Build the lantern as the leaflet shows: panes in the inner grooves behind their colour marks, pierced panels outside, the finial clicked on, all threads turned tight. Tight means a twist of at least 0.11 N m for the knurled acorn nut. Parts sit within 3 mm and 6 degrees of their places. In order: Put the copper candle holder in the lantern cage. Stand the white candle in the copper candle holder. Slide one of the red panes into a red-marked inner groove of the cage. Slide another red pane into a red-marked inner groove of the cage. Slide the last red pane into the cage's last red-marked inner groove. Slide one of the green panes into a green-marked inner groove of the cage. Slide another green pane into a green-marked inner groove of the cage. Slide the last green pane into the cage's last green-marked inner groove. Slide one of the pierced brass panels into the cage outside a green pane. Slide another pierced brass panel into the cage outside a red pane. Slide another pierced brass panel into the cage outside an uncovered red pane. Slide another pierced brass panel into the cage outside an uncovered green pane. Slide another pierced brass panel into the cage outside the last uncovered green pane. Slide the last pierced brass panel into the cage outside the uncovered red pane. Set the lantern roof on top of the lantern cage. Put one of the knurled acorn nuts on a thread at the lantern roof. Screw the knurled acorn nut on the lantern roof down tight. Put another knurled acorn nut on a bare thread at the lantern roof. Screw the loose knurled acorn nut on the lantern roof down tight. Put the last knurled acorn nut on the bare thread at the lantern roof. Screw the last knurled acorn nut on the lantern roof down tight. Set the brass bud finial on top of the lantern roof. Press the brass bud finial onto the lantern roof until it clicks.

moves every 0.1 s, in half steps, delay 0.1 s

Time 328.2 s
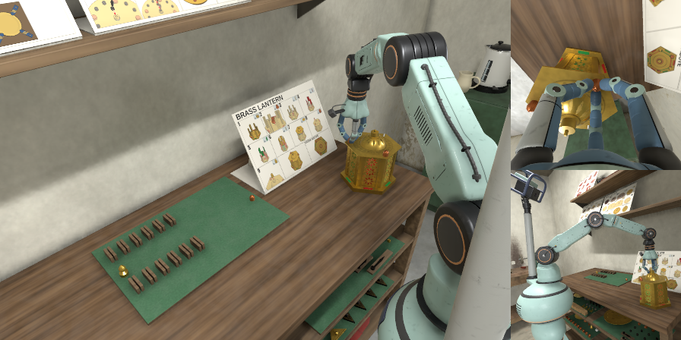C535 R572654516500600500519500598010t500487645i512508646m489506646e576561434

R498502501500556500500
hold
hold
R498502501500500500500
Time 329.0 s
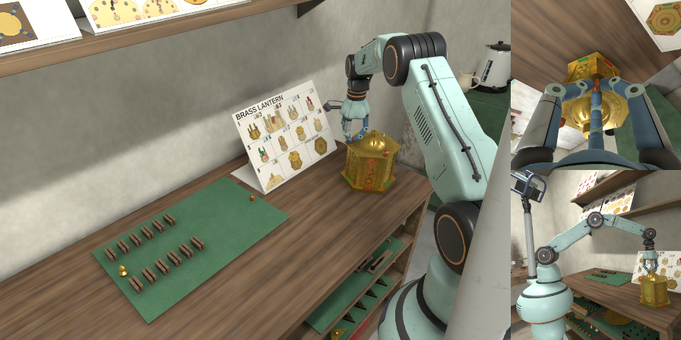C535 R572654516500600500559500580010t500487645i512507646m490507646e576561434

R498502501500594500500
R498502501500590500500i470486478m523483481
R498502501500556500500i470487479
hold
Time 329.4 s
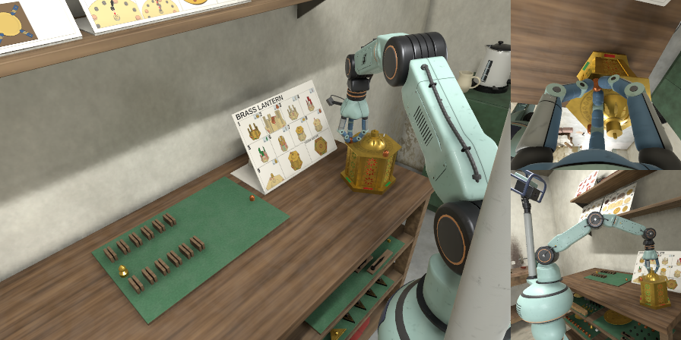C535 R571654515500600500596500529010t500488645i514505646m492509645e576562434

Rt501519488i469489479m521481481
R499502503500500500500
hold
R498502501500504500500
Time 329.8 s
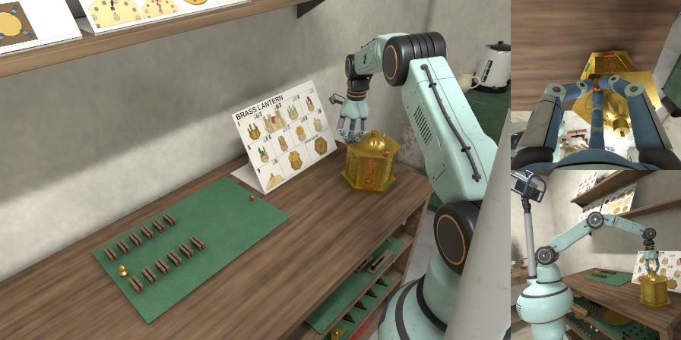C535 R571654515500600500598500521009t500488645i514505646m492508645e576562434

R498502501502530499500
R499502503502558499500
R499502503500570500500t501519489i468489478m521480481
R499502503500568500500
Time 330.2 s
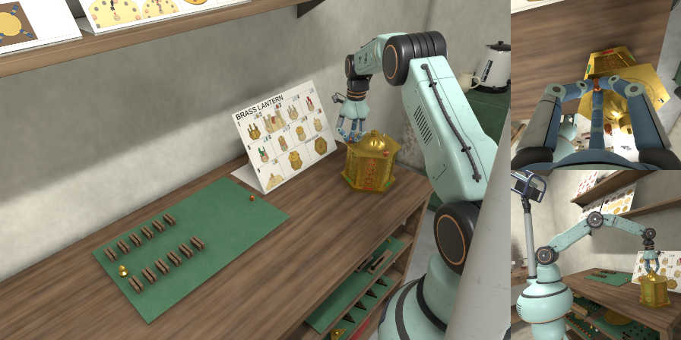C535 R571654515500600500600500498009t500488645i514505646m492509645e576561434

R499502503500542500500t501519489i467490477m521479481
Rt501519489
Rt501518489i467491478m520478481
Rt502518489
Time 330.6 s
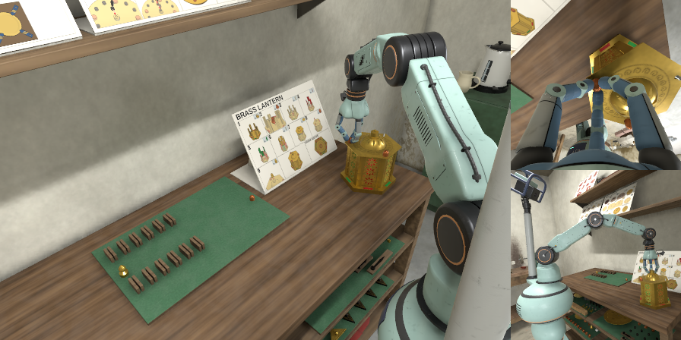C535 R571654516500600500594500467009t500488645i513505646m492509645e576561434

Rt501514493i476490485m518486487
Rt500505498i490498496m506494497
Rt500499500i501501500m499500500
R501502502t500497500i502502500m497501500
Rt500496499i503502499m496501499
Rt500497500
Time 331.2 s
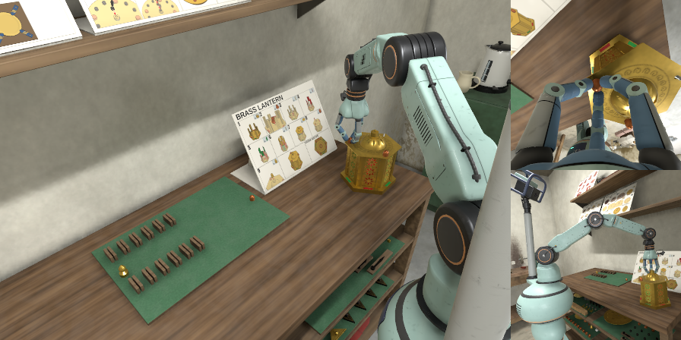C535 R571654516500600500594500466015t500486645i516506646m490511646e576561434

Rt500498500i502501500
Ri501501500m497501500
Rt500498501i500502501m496500501
Rt500497501
R500498500m497499501
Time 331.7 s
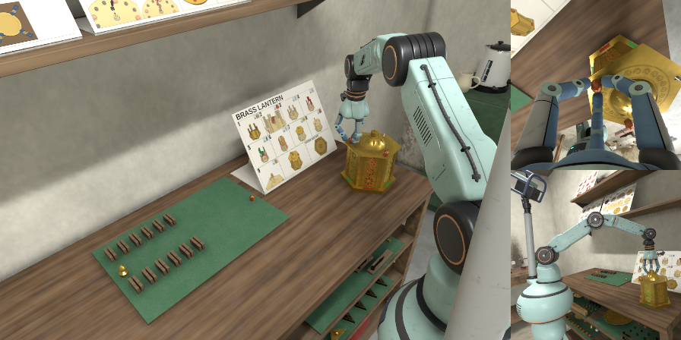C535 R571655516500600500594500467021t500483645i518508646m486511646e576562434

R500486500i500501500
R500472500
R500456500
R497450497500496500500t500498500i501501500m498500500
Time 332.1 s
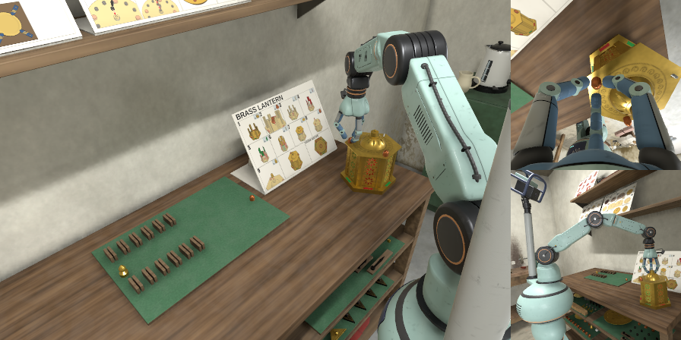C535 R571651516500600500594500467024t500480646i518510646m483510646e576560433

R484462494500482500500
R471486489500468500500
R456504484500452500500
R445516480500438500500
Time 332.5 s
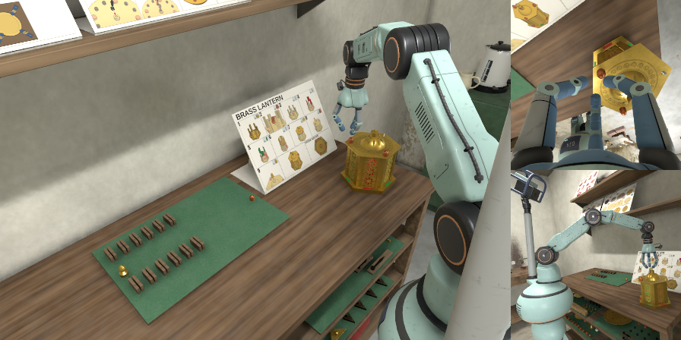C535 R567644514500600501599500484027t500478646i519511647m481510646e573556430

R440524478498432501500
R440524478497432499500
R443524479500432500500
R440524478500432500500
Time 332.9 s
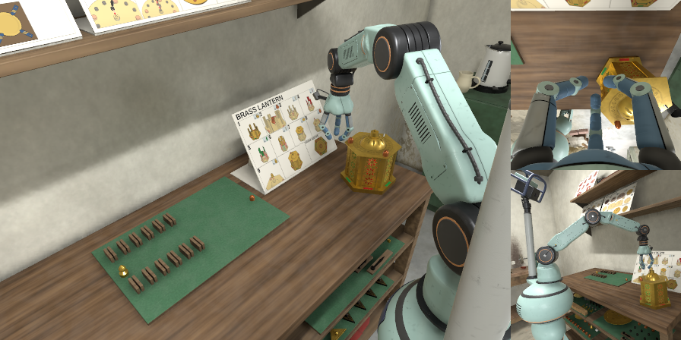C535 R555648510500600500596500528027t500478646i519511647m481510646e568555429

R440522478500432500500
R440522478500432500500
R440522478500432500500
R440524478498430501500
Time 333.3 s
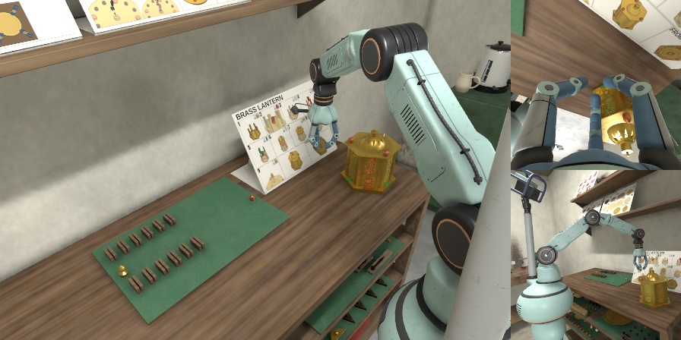C535 R542653505500600500569500572027t500478646i519511647m481510646e562555427

R440524478498432501500
R440524478500432500500
R440524478500432500500
R442522477498432501500
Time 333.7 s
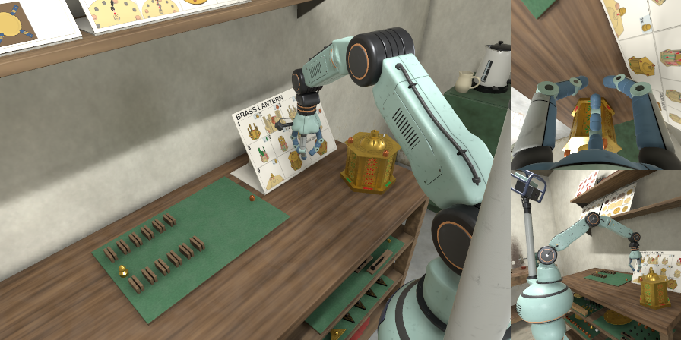C535 R529659500500600500523500597027t500478646i519511647m481510646e555557426

R441522480499432503500
R441524480501432502500
R440524478500432500500
R440522478500432500500
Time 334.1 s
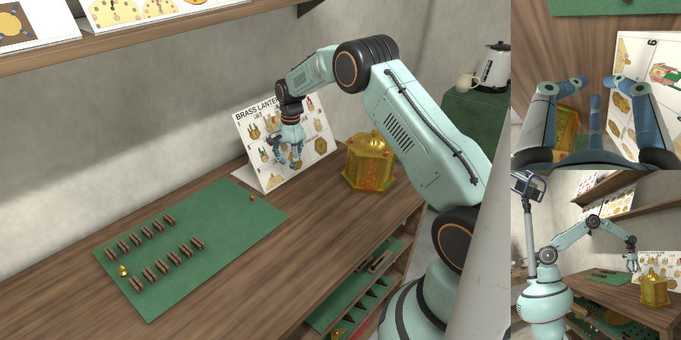C535 R516664496500600500471500596027t500478646i519511647m481510646e548560425

R440522478500432500500
R442524477500432500500
R441524480500432500500
R441524480500432500500
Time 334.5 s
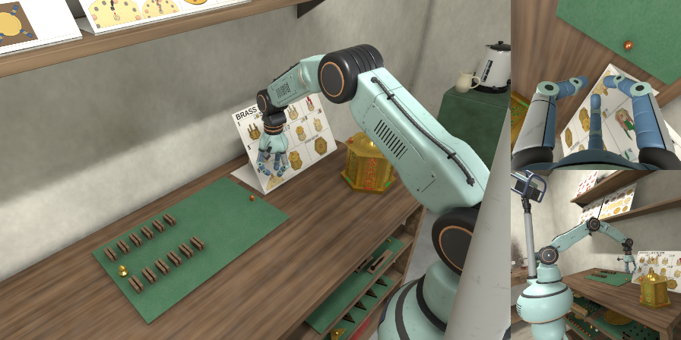C535 R501669490500600500423500564027t500478646i519511647m481510646e539566424

R440522478500434500500
R445524478500436500500
R453534483500446500500
R466544487498460501500
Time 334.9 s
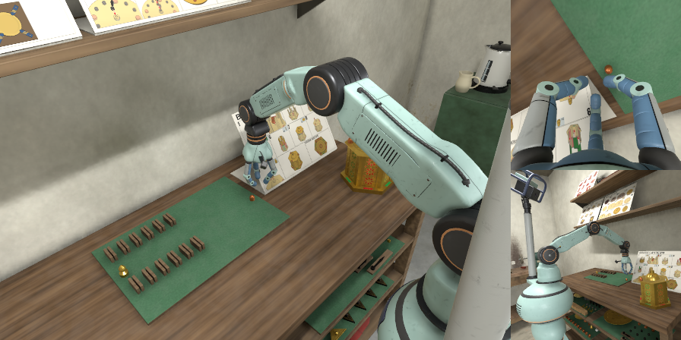C535 R490674486500600500403500524027t500478646i519511647m481510646e534571423

R482542493499478503500
R492532497501492502500
R497518499
hold
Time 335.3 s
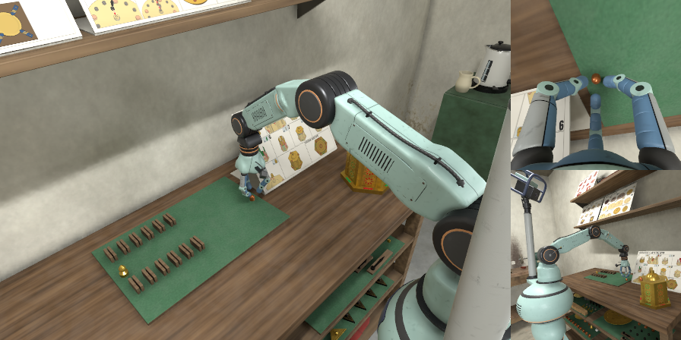C535 R485683484500600500400500505027t500478646i519511647m481510646e530577423

R501500502500500500500
hold
R502502499
R500508500
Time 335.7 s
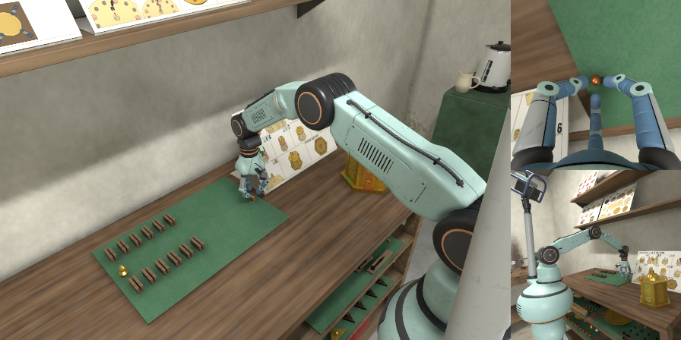C535 R485683484500600500400500505027t500478646i519511647m481510646e530578423

R499514503
R500520504
R499524503t500504500i496498500m504498500
R500522500
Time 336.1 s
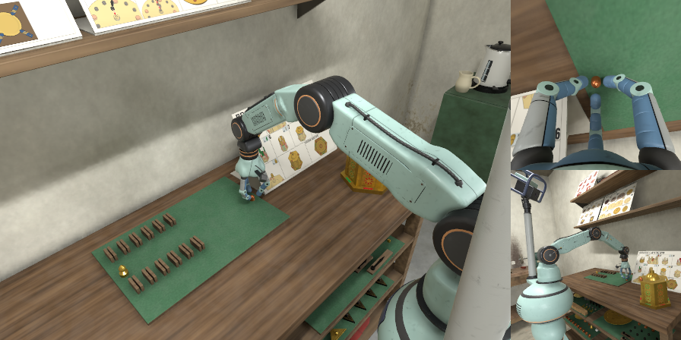C535 R485687485500600500400500505027t500478646i519511647m481510646e530581424

R500518500t500504500i496498500m504498500
Rt500504500i496497500m504498500
Rt500504500i496497500m504498500
R500500500t500504501i495497500m502499500
